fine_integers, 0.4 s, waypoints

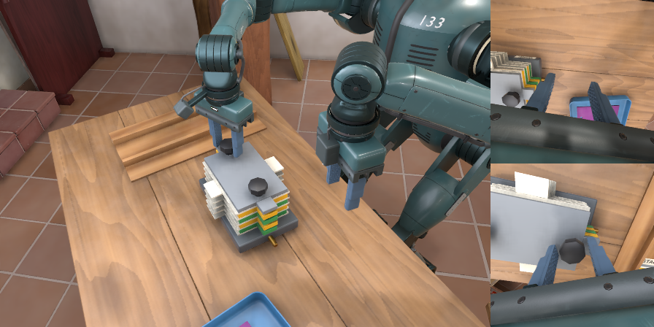R 556 -20 133, 1 -1 -100, 37 -93 1, 45. L 479 245 196, 0 0 -100, 18 98 0, 51. Base. Camera 800 568 671, -32 -66 -68, -87 48 -7
55583,-2002,13298,30703,5953,89,4471,47924,24493,19552,2867,31280,26,5075,0,0,0

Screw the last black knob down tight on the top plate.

55586,-2019,13316,24821,19039,-47,4471,47923,24480,19559,2869,31280,29,5075,0,0,0
